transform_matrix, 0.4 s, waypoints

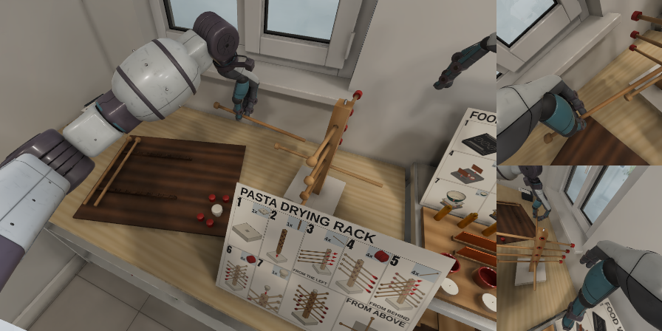R 715 -287 422, 0 1 -100, 78 62 0, 119, tips 21 -14 152, 30 130 153, 6 130 155. L 794 224 230, -20 7 -98, -93 29 21, 5, tips 22 -44 153, 34 -70 155, 9 -69 155. Base. Head 17 48. Camera 190 22 685, 64 19 -74, 29 -96 0
right matrix: -0.624 0.781 0.000 0.715 0.781 0.624 0.005 -0.287 0.004 0.003 -1.000 0.422; gripper: 0.119; thumb: 0.021 -0.014 0.152; index: 0.030 0.130 0.153; middle: 0.006 0.130 0.155
left matrix: -0.294 -0.934 -0.202 0.794 -0.956 0.287 0.066 0.224 -0.004 0.212 -0.977 0.230; gripper: 0.005; thumb: 0.022 -0.044 0.153; index: 0.034 -0.070 0.155; middle: 0.009 -0.069 0.155
base: 0.000 0.000 0.000
head: 0.291 0.835

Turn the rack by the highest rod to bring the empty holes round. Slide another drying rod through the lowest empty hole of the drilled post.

right matrix: -0.624 0.781 0.001 0.715 0.781 0.624 0.005 -0.286 0.003 0.004 -1.000 0.423; thumb: 0.022 -0.013 0.152; index: 0.030 0.130 0.154; middle: 0.005 0.130 0.155
left matrix: -0.292 -0.935 -0.200 0.784 -0.956 0.285 0.063 0.183 -0.002 0.210 -0.978 0.231; gripper: 0.000; thumb: 0.023 -0.060 0.148; index: 0.032 -0.063 0.153; middle: 0.008 -0.061 0.151
head: 0.285 0.835
